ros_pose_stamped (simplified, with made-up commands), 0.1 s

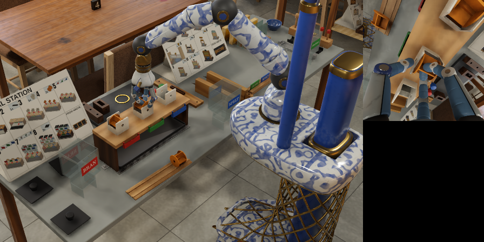R 491 318 217, 0 2 -100, 100 2 0, 15, tips 0 -31 147, 7 4 146, -6 4 145. Base. Camera -670 1358 1342, 53 -58 -62, -73 -68 1
pose: {position: {x: 0.4915, y: 0.3178, z: 0.2170}, orientation: {x: -0.700, y: -0.714, z: -0.007, w: 0.008}}
gripper: {position: 0.0147}
thumb: {thumb_x: 0.0000, thumb_y: -0.0309, thumb_z: 0.1466}
index: {index_x: 0.0067, index_y: 0.0039, index_z: 0.1456}
middle: {middle_x: -0.0065, middle_y: 0.0036, middle_z: 0.1453}
base: {forward: 0.0000, left: 0.0000, turn_left: 0.000}

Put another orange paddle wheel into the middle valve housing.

pose: {position: {x: 0.4917, y: 0.3179, z: 0.2118}, orientation: {x: -0.700, y: -0.714, z: -0.007, w: 0.008}}
gripper: {position: 0.0197}
thumb: {thumb_x: 0.0000, thumb_y: -0.0306, thumb_z: 0.1467}
index: {index_x: -0.0111, index_y: 0.0028, index_z: 0.1361}
middle: {middle_x: 0.0111, middle_y: 0.0025, middle_z: 0.1359}
